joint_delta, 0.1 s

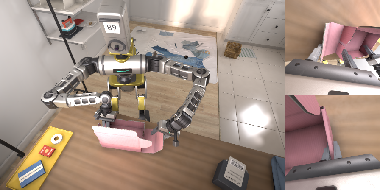R joints 85 35 -90 128 -122 98 102, 402 -108 37, 46 -10 -88, -18 -98 2, 9. L joints 107 50 -108 87 -54 75 20, 477 193 88, -9 -45 -89, -17 -87 46, 64. Torso joints 246. Base. Camera 834 91 850, -65 3 -76, 5 100 0

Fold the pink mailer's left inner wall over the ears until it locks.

R495491487491494507504491 L518474515514513503546499 B500500500
